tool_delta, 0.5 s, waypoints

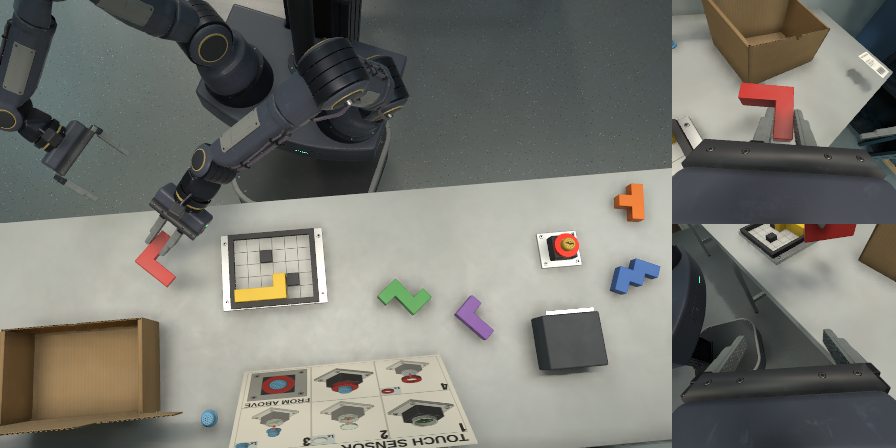R -500 1231 416, 66 64 -38, -50 0 -87, 110. L -363 1182 249, -60 56 -57, -77 -21 61, 26. Base. Camera 1309, 0 97 24, 100 0 0

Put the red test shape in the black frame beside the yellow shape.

L464390458561499472474 B500500500
